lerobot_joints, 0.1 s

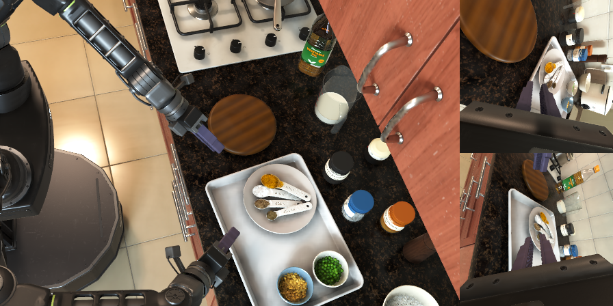R joints -95 -54 -101 80 -16 56 26, 602 -415 113, 60 61 -51, 49 22 84, 16. L joints -43 39 -11 98 134 -9 111, 611 -172 108, 60 -43 -67, 35 -61 71, 17. Torso joints 557. Camera 435 -718 1242, 16 41 -90, 98 -19 9
{"right_j1.pos": -94.6, "right_j2.pos": -54.4, "right_j3.pos": -100.5, "right_j4.pos": 80.4, "right_j5.pos": -16.4, "right_j6.pos": 55.6, "right_j7.pos": 26.2, "right_grip.pos": 15, "left_j1.pos": -43.2, "left_j2.pos": 39.4, "left_j3.pos": -10.9, "left_j4.pos": 98.1, "left_j5.pos": 134.4, "left_j6.pos": -8.7, "left_j7.pos": 110.8, "left_grip.pos": 15, "t1.pos": 557.5}

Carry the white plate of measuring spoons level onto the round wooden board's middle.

{"right_j1.pos": -100.5, "right_j2.pos": -55.2, "right_j3.pos": -102.6, "right_j4.pos": 75.0, "right_j5.pos": -21.1, "right_j6.pos": 56.7, "right_j7.pos": 20.9, "right_grip.pos": 15, "left_j1.pos": -49.4, "left_j2.pos": 45.7, "left_j3.pos": -15.8, "left_j4.pos": 91.5, "left_j5.pos": 137.0, "left_j6.pos": -12.6, "left_j7.pos": 118.8, "left_grip.pos": 15, "t1.pos": 557.4}
